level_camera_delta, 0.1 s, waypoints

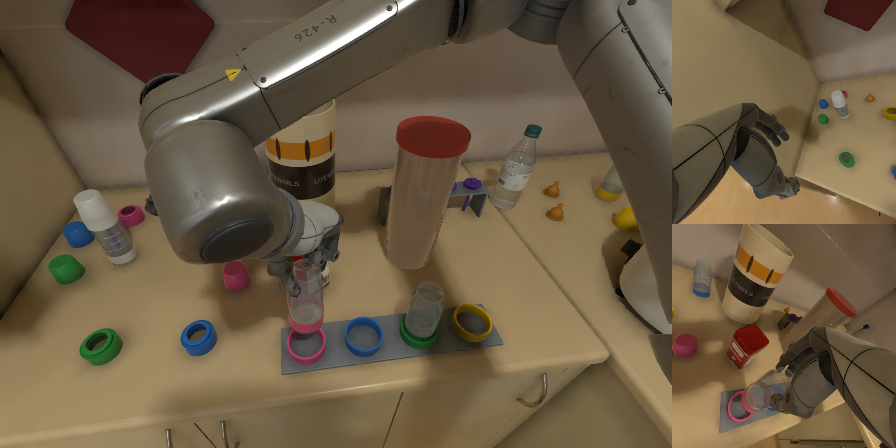R -41 343 282, 1 100 0, 49 0 87, 34, tips 14 24 134, 26 73 136, 7 75 135, -11 46 60. L -398 145 160, 0 100 0, 80 -1 -61, 59, tips 12 -13 134, 26 -89 135, 6 -89 135, -11 -43 71. Base. Head -8 42. Camera 546, 0 67 74, 100 0 0

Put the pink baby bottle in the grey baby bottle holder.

R491542497500505501486t502520495i498488497m500490496r500500500 L500499500500500500501t499500500m500500500r500500500 B501500500 E501499
